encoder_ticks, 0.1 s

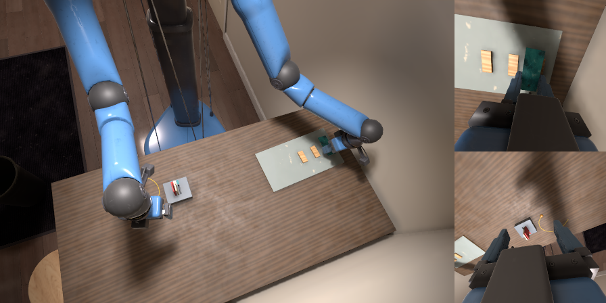R joints -20 46 68 0 -114 20, 638 -15 236, 0 0 -100, 0 -100 0, 94. L joints 53 32 60 -4 -102 145, 373 626 52, -16 -9 -98, -31 95 -4, 35. Torso joints 773. Base. Camera 745 151 951, -37 7 -92, 4 100 6
1824,2575,2823,2048,747,2272,94,2648,2410,2732,2003,891,3696,35,773,0,0,2048

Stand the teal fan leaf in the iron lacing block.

1824,2574,2824,2048,746,2272,94,2635,2319,2905,2094,834,3646,0,773,0,0,2048
